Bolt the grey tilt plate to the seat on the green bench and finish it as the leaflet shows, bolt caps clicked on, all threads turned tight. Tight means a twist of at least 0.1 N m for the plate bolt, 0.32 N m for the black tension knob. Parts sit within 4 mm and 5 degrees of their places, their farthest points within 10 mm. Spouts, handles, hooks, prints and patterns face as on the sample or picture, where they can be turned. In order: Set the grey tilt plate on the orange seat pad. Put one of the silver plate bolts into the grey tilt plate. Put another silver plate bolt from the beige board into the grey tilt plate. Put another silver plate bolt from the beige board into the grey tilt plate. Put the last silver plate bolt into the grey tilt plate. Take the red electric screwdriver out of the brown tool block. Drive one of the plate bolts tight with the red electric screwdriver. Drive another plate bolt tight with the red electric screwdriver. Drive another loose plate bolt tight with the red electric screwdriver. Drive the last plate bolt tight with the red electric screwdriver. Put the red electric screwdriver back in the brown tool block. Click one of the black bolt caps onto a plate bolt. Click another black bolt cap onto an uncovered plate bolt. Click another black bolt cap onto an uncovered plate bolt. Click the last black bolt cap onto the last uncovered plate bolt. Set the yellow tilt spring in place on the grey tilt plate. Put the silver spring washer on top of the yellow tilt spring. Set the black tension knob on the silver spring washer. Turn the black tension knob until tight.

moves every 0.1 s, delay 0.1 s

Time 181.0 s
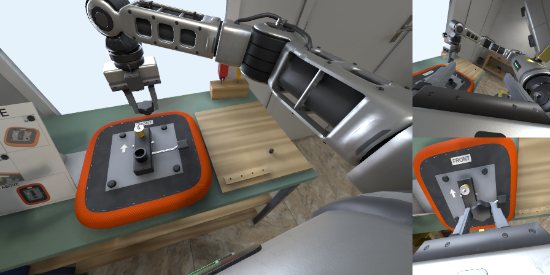C550 R454575338500600499592500539043e526530324 L415525261583507556556483419110e394579196 E479550

R475513501501478500500e474499488
R485514501501484500500
R493512501500490501500
R498508501
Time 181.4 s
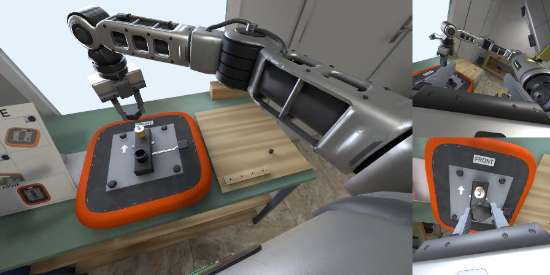C550 R444581338500600500577499564043e514531319 L415525261583507555556483419110e395580196 E479550

R500503500
R500501499500500500500
hold
hold
R496509505
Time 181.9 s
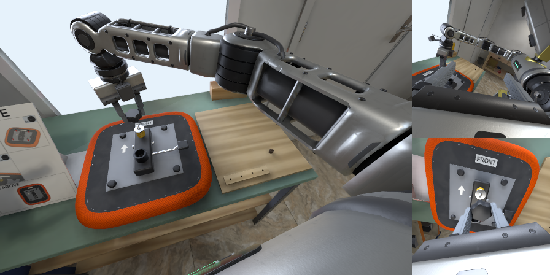C550 R444582338500600500575500566043e514532319 L415525261583507555556483419110e395580196 E479550

R492518510
R493519507
R497515502
R500511500
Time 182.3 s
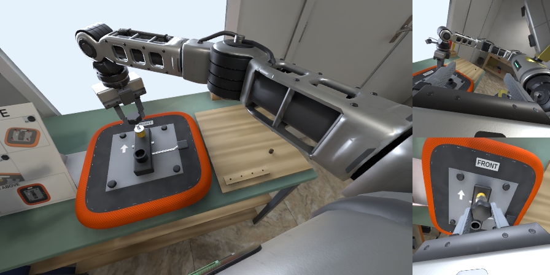C550 R442588340500600500575500566043e510535316 L415525261583507556556482419110e395580196 E479550

R500508500
R500506501
R500505500
R500503500
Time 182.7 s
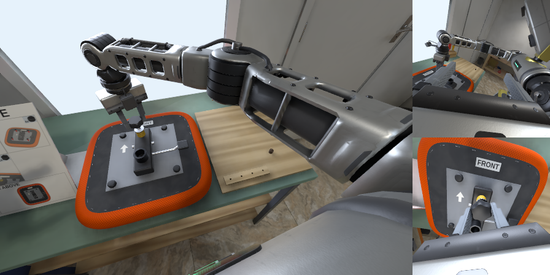C550 R442592340500600500575500566043e510537316 L415525261583507555556483419110e395580196 E479550

hold
hold
hold
R500503500
R500505500500504500507
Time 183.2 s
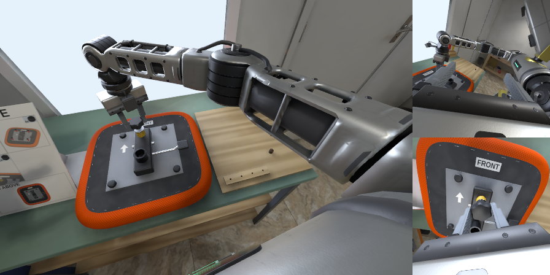C550 R442593341500600500575500566043e510537316 L415525261583507555556483419110e395580196 E479550

R500504500500523500500
R500502500500544500500
R500502500500554500500e500501500
R500502500500556500500
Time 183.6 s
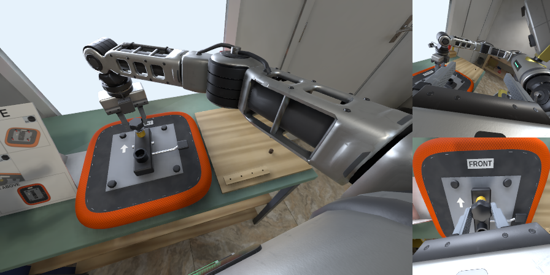C550 R442594341500600500593500537043e509538315 L415525261583507555556483419110e394580196 E479550

R500502500500556500500
R500502500500556500500
R500502500499556501500e501502501
R500502500500557501500
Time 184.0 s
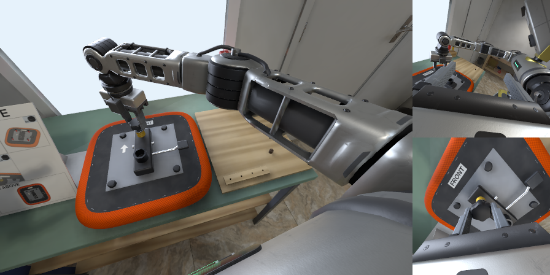C550 R442594341500600500590500456043e509539315 L415525261583507555556483419110e394580196 E479550

R500502500500557500500
R499502500500556500500
R499502500500556500500e499501499
R499502500500556500500
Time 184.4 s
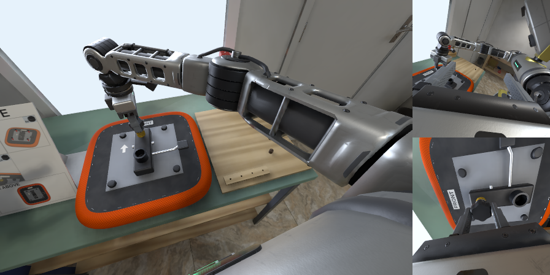C550 R442594341500600500528500404043e509540315 L415525261583507555556483419110e394580196 E479550

R499502500500556500500
R500502500500557501500
R499502500500557501500e502503500
R499502500499556500500
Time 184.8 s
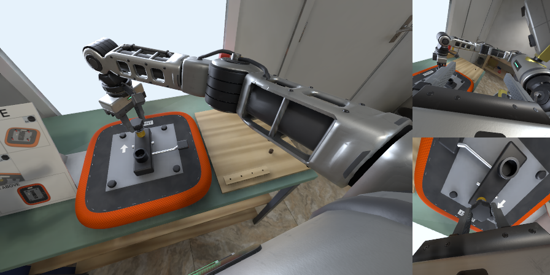C550 R442594340500600501447500415043e509541315 L415525261583507555556483419110e394580196 E479550

R499502500499556500500
R500502501500556501500
R500502501500556501500e501503501
R500502501499557501500
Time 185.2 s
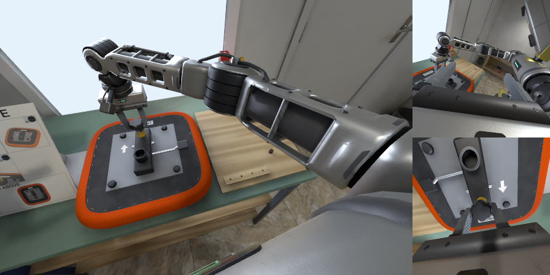C550 R442594340500600500402500482043e509542314 L415526261583507555556483419110e395580196 E479550

R500502501500557501500
R500502501500556500500
R500502501500556500500e500502499
R500502501500557501500
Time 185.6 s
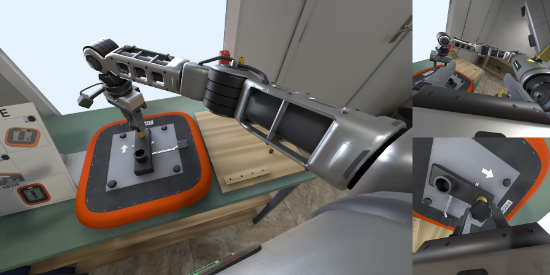C550 R442594340500600500421500561043e508543314 L415525261583507555556483419110e394580196 E479550

R500502501500557500500
R500502500500553500500
R500502500500533500500
R500502500500512500500
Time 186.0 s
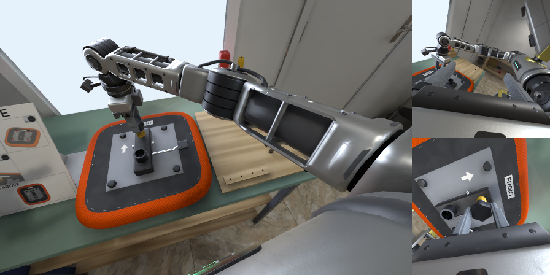C550 R442594340500600500491500600043e508544313 L415525261583507555556483419110e394580196 E479550

hold
hold
R500502500500500500512
hold
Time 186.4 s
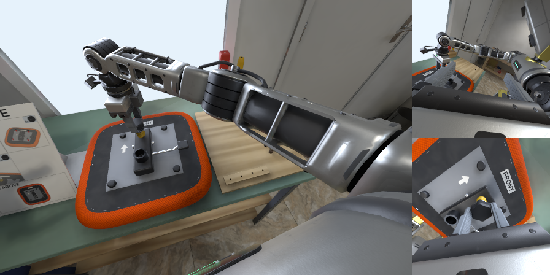C550 R442594340500600500501500600043e508545313 L415525261583507555556483419110e394580196 E479550

hold
hold
R500500500500497500500
R500500500500477500500e502496502
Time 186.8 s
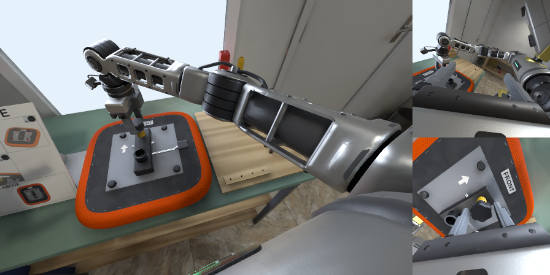C550 R442595340500600500501500600055e508545313 L415525261583507555556483419110e394580196 E479550

R500500500500456500500
R500499501500447500500
R500499501500446500500
R500500500500445500500
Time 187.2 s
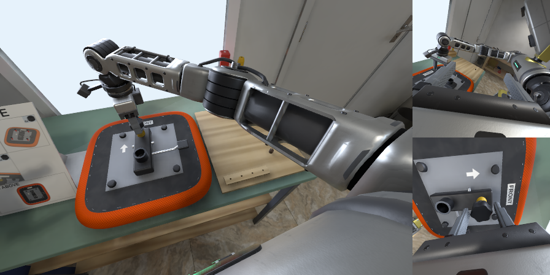C550 R442594340500600500449500586055e508543314 L415525261583507555556483419110e394580196 E479550

R500500500500445500500e502496501
R500500500500445500500
R500500500500445500500
R500500500500445500500
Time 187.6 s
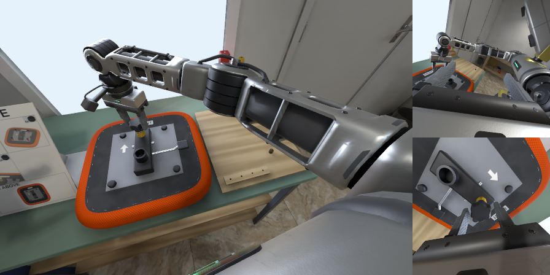C550 R442595340500600500401500511055e509542314 L415525261583507555556483419110e394580196 E479550

R501500500500445500500e502496502
R501500500500445500500
R500500501500445500500
R499500500500444500500
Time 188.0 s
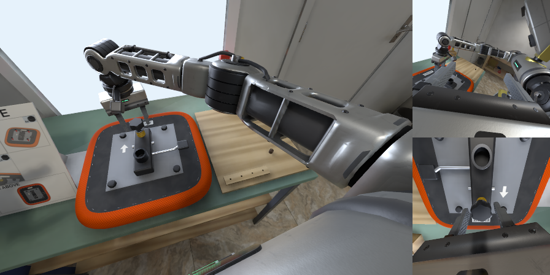C550 R442594340500600500419500442055e509541315 L415525261583507555556483419110e394580196 E479550

R500500499500444500500
R500500500500445500500e502495501
R500500501501445500500
R500500500501445500500
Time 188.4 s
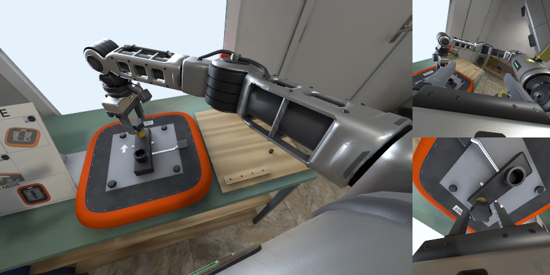C550 R442594341500600500499500400055e509539315 L415525261583507555556483419110e394580196 E479550

R500500499500445500500
R500500500500445500500
R500500500500445500500
R500500500500445500500e499495501
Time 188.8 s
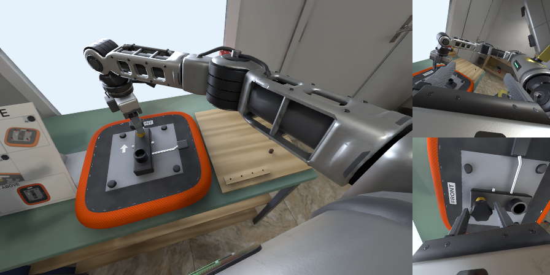C550 R442594341500600500573500432055e509539315 L415525261583507555556483419110e394580196 E479550

R500500500500445500500
R500500500500445500500
R500500500500445500500
R500500500501445500500
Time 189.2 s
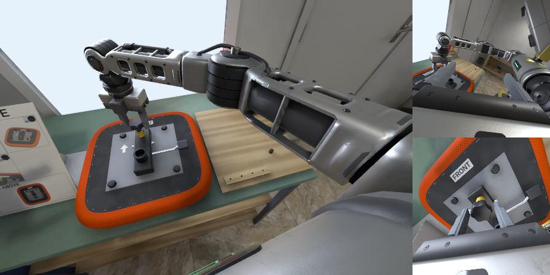C550 R442595341500600500600500498055e509538315 L415525261583507555556483419110e394580196 E479550

R500500500501449500500
R500500500500468500500
R500500500500488500500
hold
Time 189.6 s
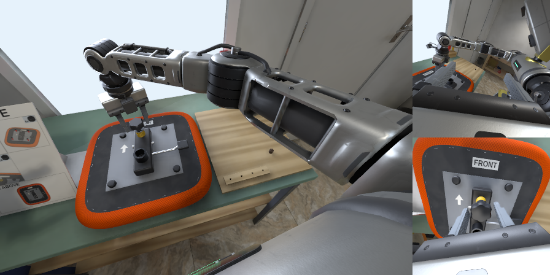C550 R442594341500600500579500562055e509538315 L415525261583507555556483419110e394580196 E479550

R500500500500500500485
hold
hold
hold
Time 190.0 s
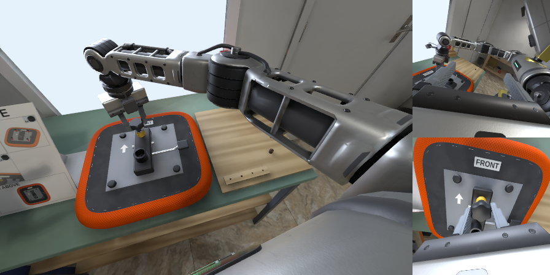C550 R442594340500600500577500563042e509538315 L415525261583507555556483419110e394580196 E479550

R500500500500504500500
R500500500500524500500e501498500
R500500500500545500500
R500500500500554500500
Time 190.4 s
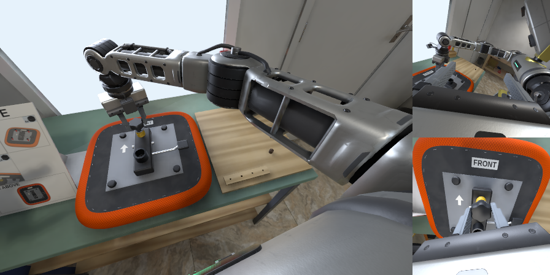C550 R442595340500600500586500551042e509538315 L415525261583507555556483419110e395580196 E479550

R500500500499555500500
R500500500500555500500e500500500
R500500500500556500500
R500500500500556500500
